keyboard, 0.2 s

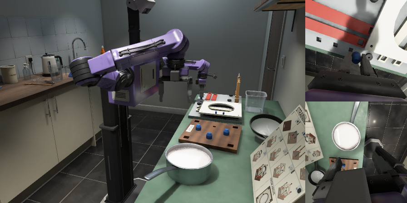R 81 274 829, 0 100 0, -99 0 14, 94. L 347 495 1580, 0 100 0, -19 0 -98, 28. Base. Camera 578, -1 32 95, 100 2 0

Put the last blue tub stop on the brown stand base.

L> r13 s45 x28
